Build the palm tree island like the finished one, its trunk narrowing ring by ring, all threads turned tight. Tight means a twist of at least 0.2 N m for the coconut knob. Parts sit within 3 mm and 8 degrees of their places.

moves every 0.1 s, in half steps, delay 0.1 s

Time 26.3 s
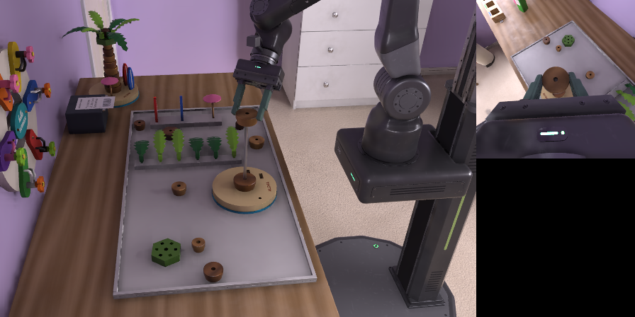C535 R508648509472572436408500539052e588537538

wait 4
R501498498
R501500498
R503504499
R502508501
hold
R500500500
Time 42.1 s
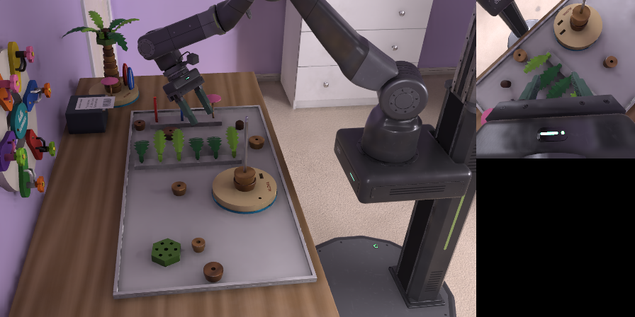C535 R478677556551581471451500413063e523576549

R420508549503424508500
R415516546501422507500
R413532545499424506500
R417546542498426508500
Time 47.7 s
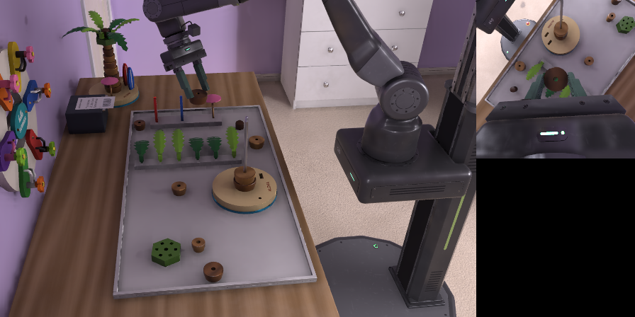C535 R479652546534587464428500431048e540559544

R562450420498578499500
R565454419500578500500
R569460414500578500500
R573468412500574500500
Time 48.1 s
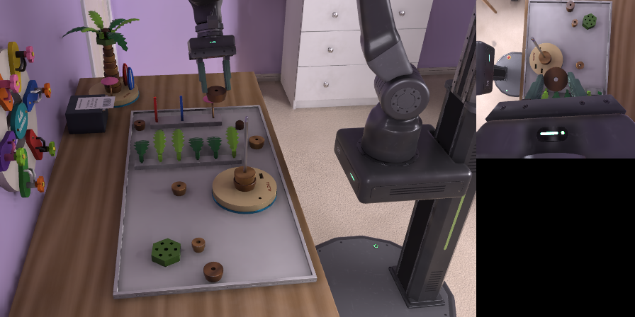C535 R492642529509587451402500482048e566544540

R570488417500566500500
R564508430498556499500
R540522458498538499500
R516524482500520500500
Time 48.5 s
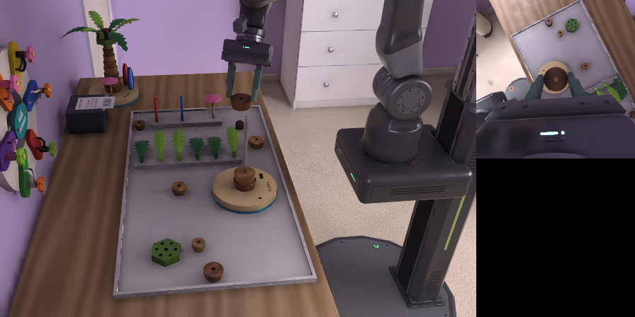C535 R506639511485587453405500530048e593537536

R503518495500508500500
hold
hold
hold
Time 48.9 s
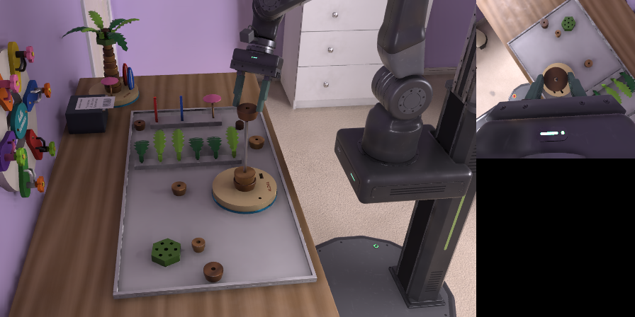C535 R508643509480587454408500539048e595536536

hold
hold
R499500502
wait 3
R500502500
R500506500
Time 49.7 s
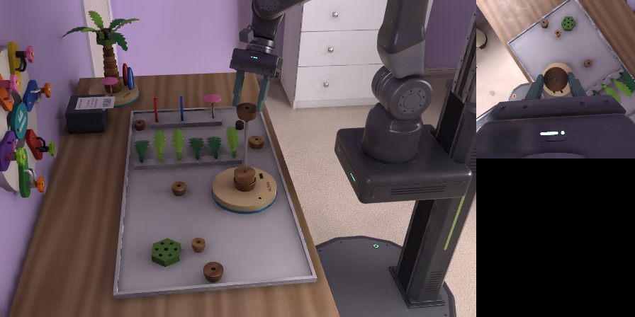C535 R508643509480587454408500539048e595536536

R502510501
R502510501
R502510501
R501512498
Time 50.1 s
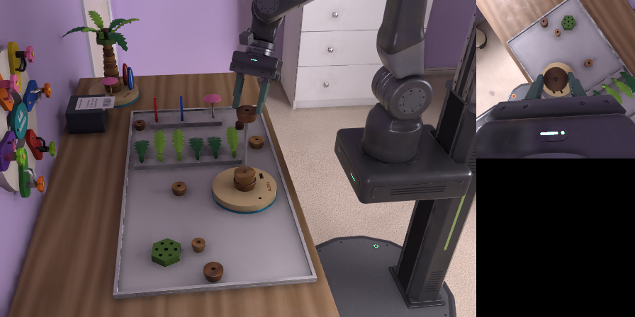C535 R508645509480587454408500539048e593537535

R501512498
R500510500
R502510501
R502508501
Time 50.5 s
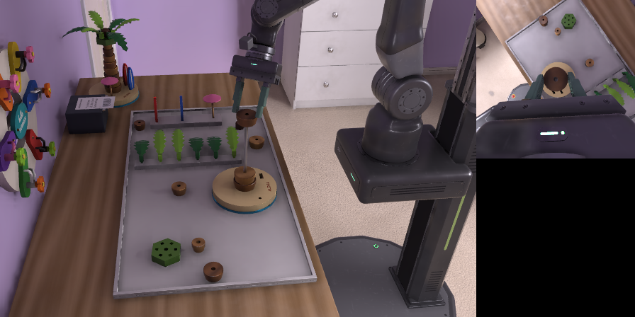C535 R508647509480587454408500539048e592537535

hold
hold
R500522500
R500548500
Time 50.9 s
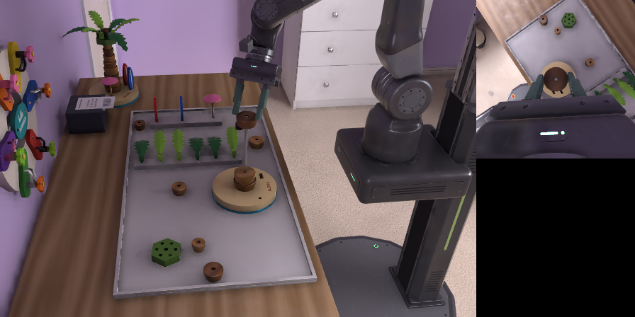C535 R508649509480587454408500539048e591537535

R500570500
R502580501
R502584501
R502584501
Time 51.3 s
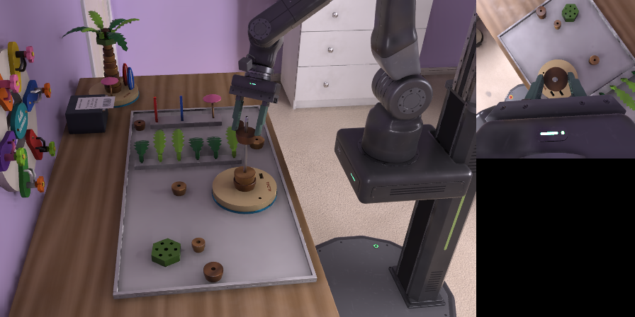C535 R508662509480587454408500539048e580539533

R500582500
R502578501
R502560501
R503536499500502500511
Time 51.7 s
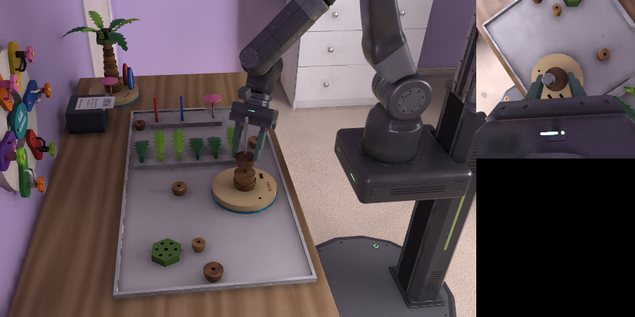C535 R508680509480587454408500539048e563545531

R503516499
hold
hold
hold
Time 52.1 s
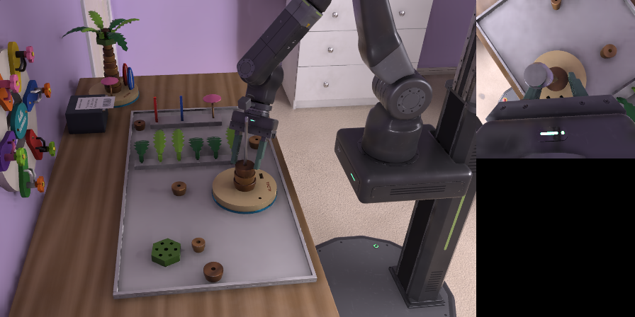C535 R508685509480587454408500540059e558548531

R500498500
hold
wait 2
R507476513
R511458526500500500503
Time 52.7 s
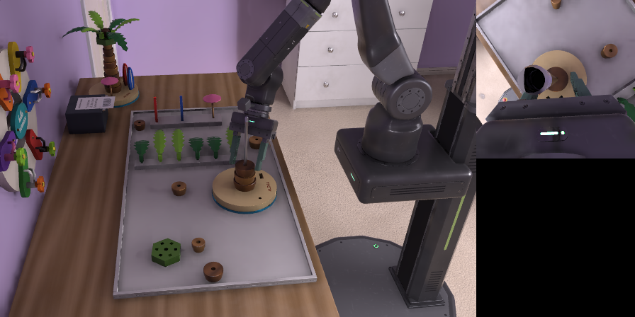C535 R508685509480587454408500540059e558548531

R515462540
R516482551500504500500
R520500578500508500500
R525512603500514500500
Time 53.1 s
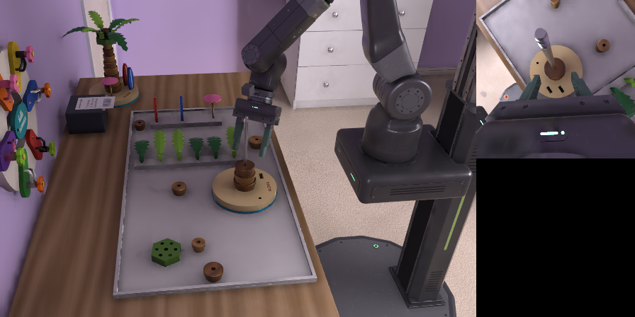C535 R511678517480587454409500541062e565544535

R526522619500516500500
R527528625500518500500
R527534625500520500500
R526538622502518501500
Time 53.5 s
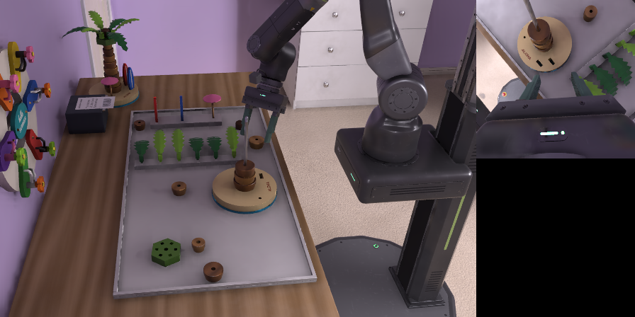C535 R516682541474586456414500551062e563545548

R520542612503516499500
R516546599501514498500
R509542565500510500500
R501534532502506501500
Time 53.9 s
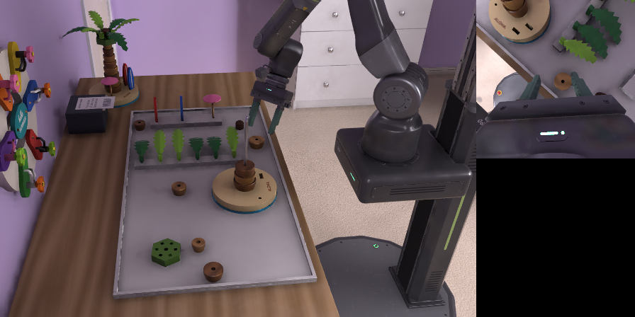C535 R521691564470586460421500561062e558551565

R500518509
hold
hold
hold
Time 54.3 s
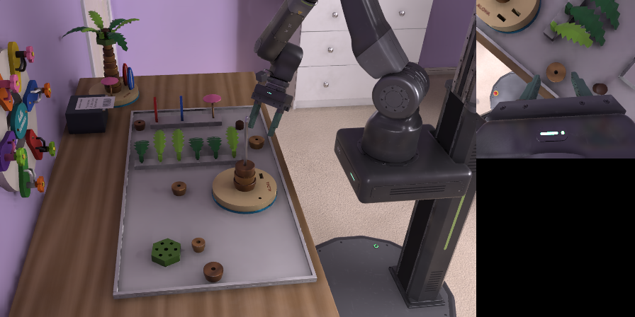C535 R521696569468586461422500563062e555555570

hold
hold
R502498496
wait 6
R493518492
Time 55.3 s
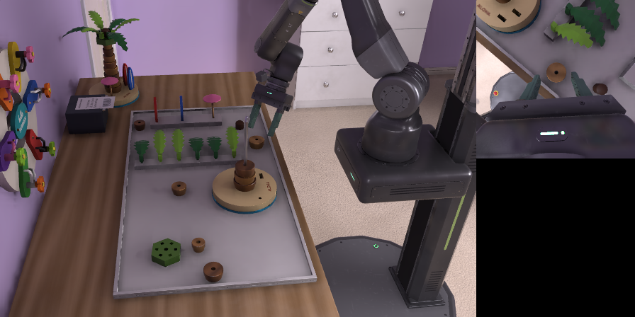C535 R521696569468587461422500563062e555554570

R488534485
R486536484
R491528486
R496516491
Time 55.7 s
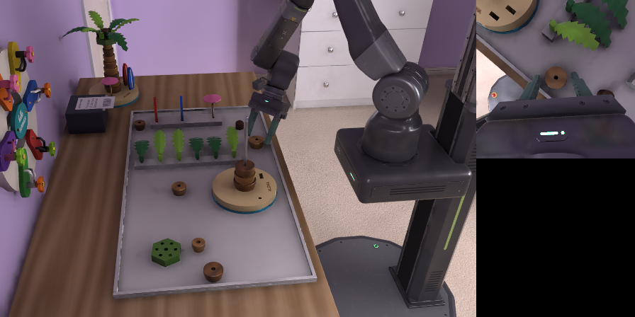C535 R518702566469587461422500563062e550559571

hold
hold
R503498499500500500460
R503498499500500500460
R501500498500500500460
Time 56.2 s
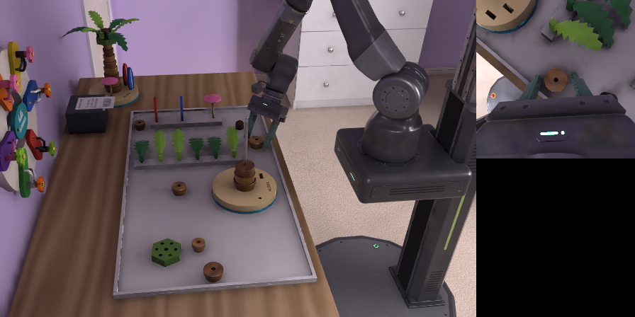C535 R518703566468587461422500563062e548560572

R501500498500500500460
R501500498500500500490
R501500498500500500490
R501500498500500500490
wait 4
R500472496
R500440491500498500500
R498408474500494500500
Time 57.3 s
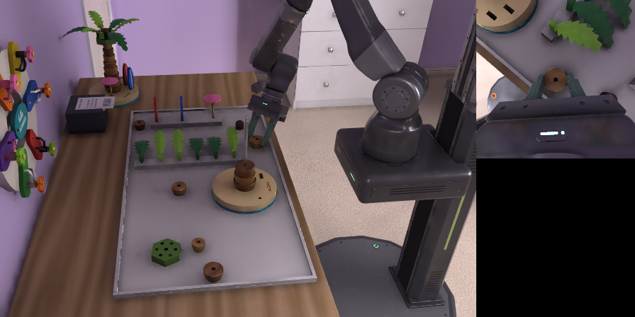C535 R518701565469586461422500563046e549559571

R494392456500492500500
R492386437500488500500
R491388426500488500500
R489392418500486500500
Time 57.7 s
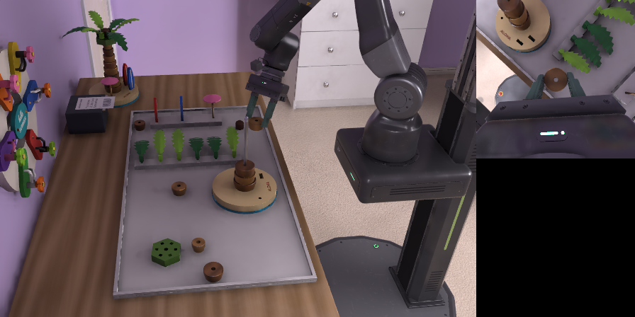C535 R516680557471587460419500558046e566545555

R485396411499486502500
R484402406497486501500
R485406404498486499500
R483412399498488499500
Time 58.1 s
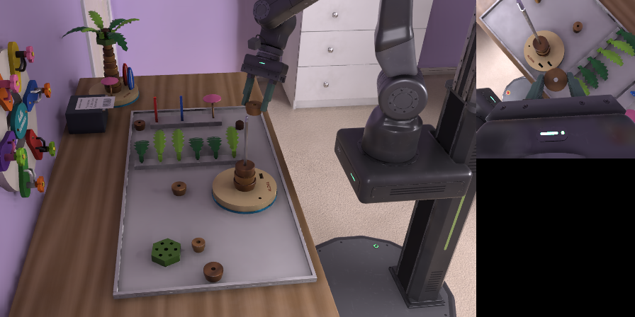C535 R513658539475587457413500550046e587538541

R483422394499488502500
R484446397499490502500
R485474408497492501500
R488502442498494499500
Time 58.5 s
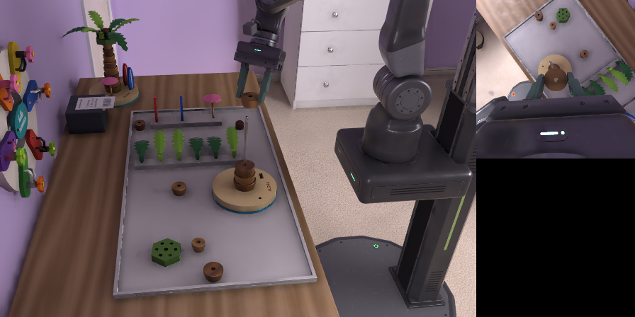C535 R510642517479587455409499542046e598536537

R494522472
R497518492
hold
hold
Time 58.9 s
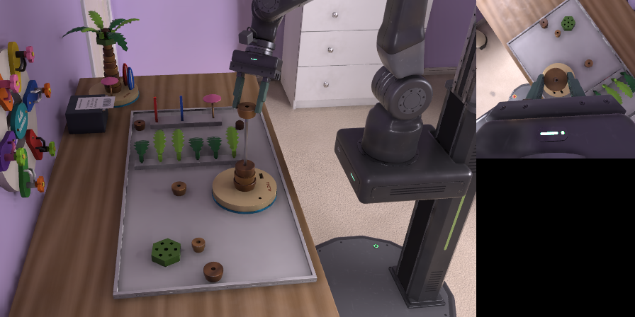C535 R508644508480587454408500540046e594536535

hold
hold
R501502503
hold
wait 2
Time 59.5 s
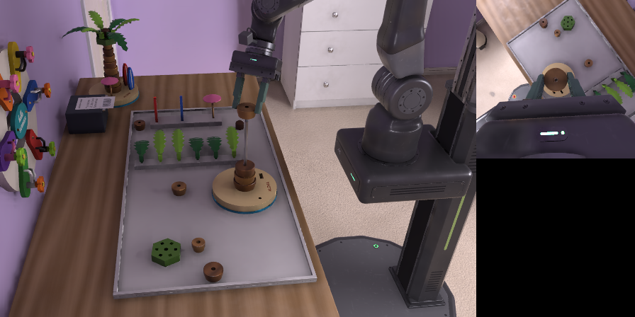C535 R508644509480587454408500540046e594536535

hold
R502500501
R502502501
R502506501
R502510501
R502512501
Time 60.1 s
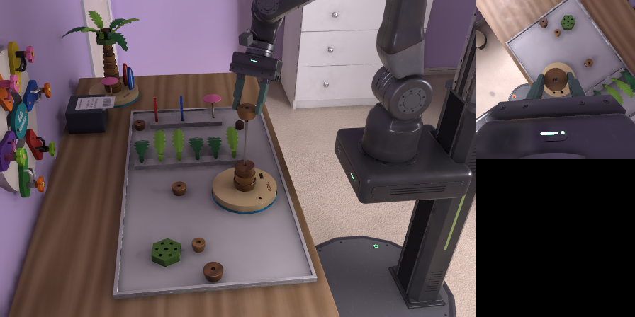C535 R508645509480587454408500540046e593537535

R501512498
R501510498
R500510500
R502512501
